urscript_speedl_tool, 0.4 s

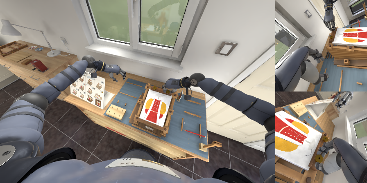R 224 531 416, 9 96 25, -93 -1 38, 22, tips 15 27 125, 24 64 126, 6 63 125, -10 42 60, -22 40 55. L -128 471 480, 26 96 7, -94 26 -22, 40, tips 15 -19 125, 24 -74 126, 6 -75 125, -10 -40 66, -21 -39 59. Base. Head 6 52. Camera 1558, 0 79 61, 100 0 0

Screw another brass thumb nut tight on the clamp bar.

speedl(in_tool([0.002, -0.001, 0.001, 0.01, -0.15, -0.01]), a=5) # right
rq_move(159) # right
set_thumb([-0.002, -0.022, 0.000]) # right
set_index([-0.001, 0.029, 0.000]) # right
set_middle([0.000, 0.025, 0.000]) # right
set_ring([0.000, -0.003, 0.006]) # right
set_little([0.002, -0.003, 0.003]) # right
speedl(in_tool([0.000, 0.000, 0.000, 0.00, 0.00, 0.00]), a=5) # left
rq_move(149) # left
set_thumb([0.000, 0.000, 0.000]) # left
set_index([0.000, 0.000, 0.000]) # left
set_middle([0.000, 0.000, 0.000]) # left
set_ring([0.000, 0.000, 0.000]) # left
set_little([0.000, 0.000, 0.000]) # left
set_base([0.000, 0.000, 0.000])
set_head([0.00, 0.00])
